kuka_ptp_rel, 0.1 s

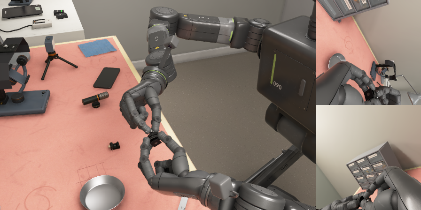R joints 105 29 -94 97 23 -19 145, 590 98 224, 8 95 -29, 98 -2 21, 0, tips 15 38 124, 17 55 124, 7 45 63, -10 42 57, -22 41 51. L joints 73 50 -52 89 129 -41 71, 594 129 214, -8 -97 23, -84 19 51, 14, tips 14 -30 124, 23 -58 125, 6 -60 125, -10 -43 56, -22 -42 51. Torso joints 211. Camera 771 526 616, -34 -74 -58, -91 42 0

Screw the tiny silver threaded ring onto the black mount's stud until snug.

R: PTP_REL {A1 3.53, A2 -0.84, A3 -3.08, A4 -0.55, A5 8.11, A6 -0.14, A7 -0.26}
L: GRIP(0.2)
